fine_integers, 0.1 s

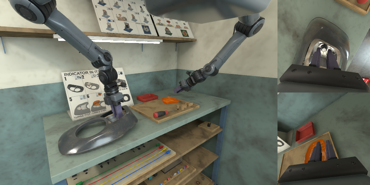R 474 -475 936, 78 11 -61, -11 -94 -31, 18. L 393 65 916, 0 -18 -98, -98 -18 4, 23. Base. Camera -224 364 1217, 79 -55 -26, -58 -82 -2
47380,-47544,93564,-26033,3427,-12398,1817,39341,6505,91598,22991,-19190,1698,2285,0,0,0

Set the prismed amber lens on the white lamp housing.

47460,-47197,92514,-26026,3368,-12385,1817,39354,6527,91679,22991,-19205,1672,1502,-2,3,0
